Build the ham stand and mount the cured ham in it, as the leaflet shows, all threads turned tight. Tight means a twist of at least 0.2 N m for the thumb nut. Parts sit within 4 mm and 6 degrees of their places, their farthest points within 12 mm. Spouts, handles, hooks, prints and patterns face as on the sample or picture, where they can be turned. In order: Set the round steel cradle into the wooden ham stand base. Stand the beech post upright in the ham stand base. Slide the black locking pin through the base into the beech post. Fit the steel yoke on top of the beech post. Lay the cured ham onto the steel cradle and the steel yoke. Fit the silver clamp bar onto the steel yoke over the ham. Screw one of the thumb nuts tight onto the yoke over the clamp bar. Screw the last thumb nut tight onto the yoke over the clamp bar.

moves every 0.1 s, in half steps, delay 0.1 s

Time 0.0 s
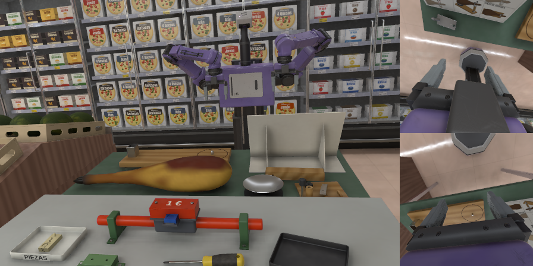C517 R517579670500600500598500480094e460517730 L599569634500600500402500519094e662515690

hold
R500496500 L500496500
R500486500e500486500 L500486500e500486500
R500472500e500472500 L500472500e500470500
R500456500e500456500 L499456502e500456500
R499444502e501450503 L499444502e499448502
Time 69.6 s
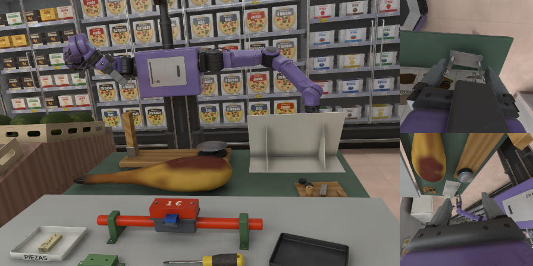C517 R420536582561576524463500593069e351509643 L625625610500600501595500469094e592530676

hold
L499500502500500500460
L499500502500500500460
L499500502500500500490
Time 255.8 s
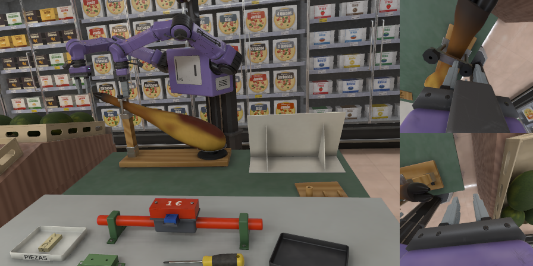C517 R351552649500600499402501519033e385498726 L406559640500600500477500597038e484485614

hold
hold
hold
L500500500500502500482
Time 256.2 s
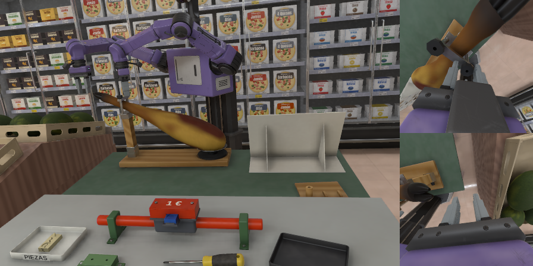C517 R351552649500600499402501519033e385498726 L406559639500600500467500594038e484484614

hold
hold
hold
L500500500500502500500
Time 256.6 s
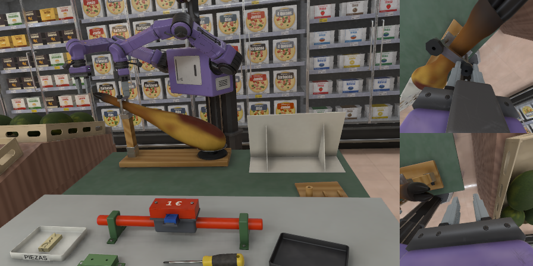C517 R351552649500600499402501519033e385498726 L406559640500600500467500594027e484484614

L500500500500508500500
L500500500500534500490
L500500500502578501500
L500500500502596501500e496526464
L500500500502578501500
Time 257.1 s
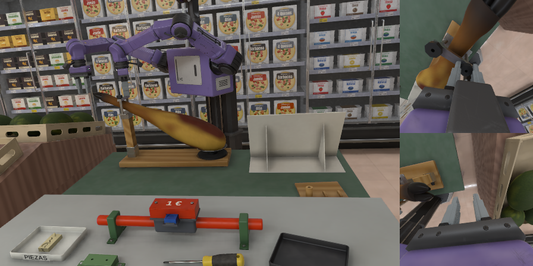C517 R351552649500600499402501519033e385498726 L406559639500600500490500600027e483486612

R499500502 L500500500500544500500
L502500501500522500490
L502500501500512500490
R501498498 L502500501500508500490
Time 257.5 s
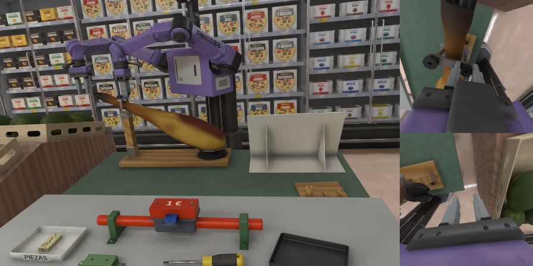C517 R351552649500600499402501519033e385498727 L406559639500600500513500599028e483488610

hold
hold
hold
R502500501
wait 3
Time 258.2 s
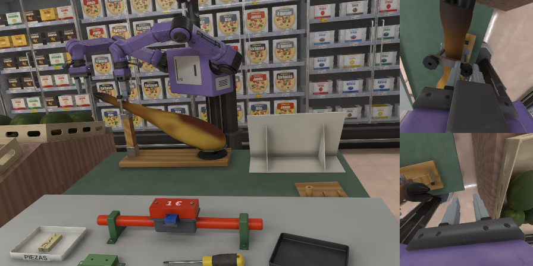C517 R351552649500600499402501519033e385498726 L406559640500600500514500599028e483488610

L502500501500504500500
L502500501500500500500
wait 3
R503496499501506498539 L502500501500500500510
R504492500503512497500 L502500501500500500506
R507488499505524493500 L501492498
R508484497507532490500 L501482498
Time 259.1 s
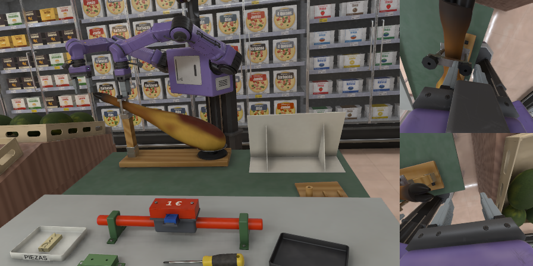C517 R351552649501600500402501522072e385497726 L406559640500600500514500599035e483488610

R510482498507540488500 L499466497500496500500
R512480498510542487500 L499458497500492500500
R514482497510542487500 L500464496500480500500
R515484495510540487500 L501480494500470500500e505492504
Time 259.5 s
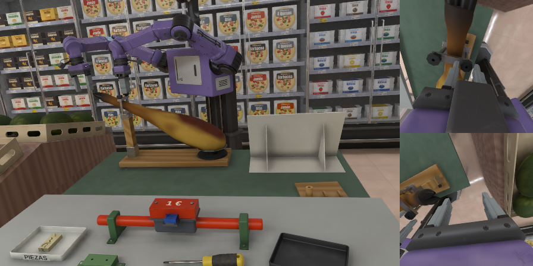C517 R353548649510599504412507546072e386496721 L406553639500600500511500599034e484485611

R521488492509540489500 L499492491500460500500
R522492490509542489500 L498498490500456500500
R528498486507542488500 L498498490500454500500
R532502485508542486500 L498498490500454500500
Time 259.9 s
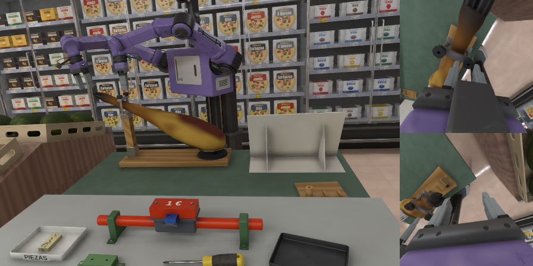C517 R357546647518598506427509568072e386496718 L406551638500600500487500599034e485484613

R535504484508542486500 L499498491500454500500
R536506483510542487500 L499500491500454500500
R536506483509542489500 L498498488500454500500
R536504481509540489500 L498498488500454500500
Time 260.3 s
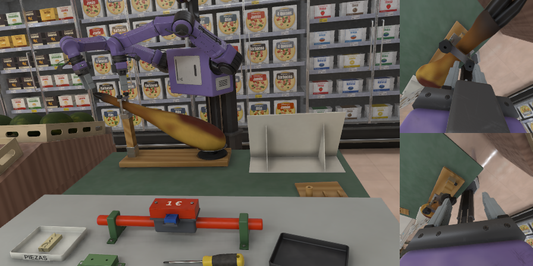C517 R363547645528596505448510585072e386497716 L405551636500600500459500591034e485482616

R536504483507540488500 L498498490500454500500e502496505
R536506483508540486500 L498498490499454502500e502494505
R534506482508542486500 L498500490500454500500
R535506480508542486500 L498500490500454500500
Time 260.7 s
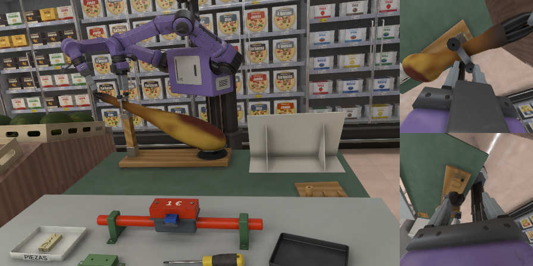C517 R369548641536593502472509596072e385499716 L405551634500600500434500575034e486481617

R535506480508542486500 L499500491500454500500
R535504480507542488500 L500498489499454502500
R534504482509542489500 L499498491500456500500
R534504482509540489500 L498498490500456500500
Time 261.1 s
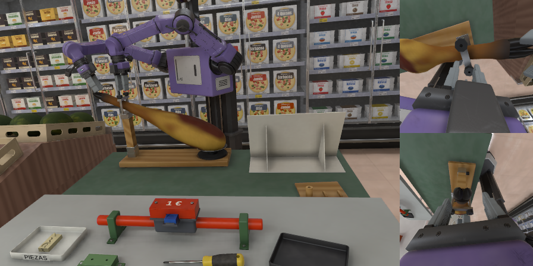C517 R375549638543590496499505600072e384501717 L405551632500600500415500553034e486479620

R526504485507532490500 L498498490500456500500
R518502488503522493500 L498498490500456500500
R509500493502512496500 L499500491500464500500e502500501
L500500496500474500500e501502494
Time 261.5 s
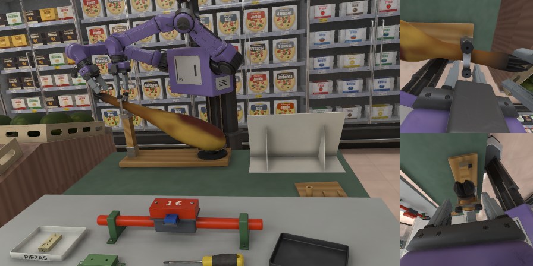C517 R380550635547588492517500599072e383503718 L404551631500600500405500531034e486479622

R502500501
L501500498
hold
hold
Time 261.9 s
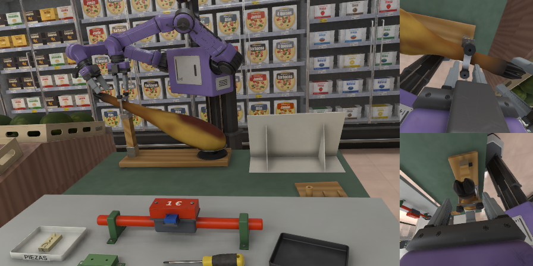C517 R380550635547588491519500598072e383503719 L404551630500600500402500520034e486479621

hold
hold
R505508498 L500506500500498500495
R510520498e495514502 L498514499
R517536496 L498526499
